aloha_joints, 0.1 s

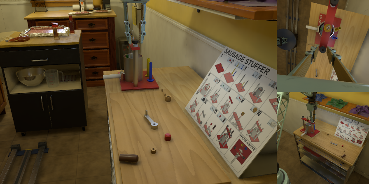R joints -15 35 88 0 57 102, 830 221 1125, 1 0 -100, 100 6 1, 39. Torso joints 147. Base. Camera 656 -946 1378, 14 90 -41, 99 -16 -1
[-0.270, 0.609, 1.538, -0.001, 0.989, 1.780, 0.22, 0.147, 0.000, 0.000, 0.000]

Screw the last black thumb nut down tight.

[-0.273, 0.611, 1.535, -0.009, 0.993, 1.429, 0.22, 0.147, 0.000, 0.000, 0.000]
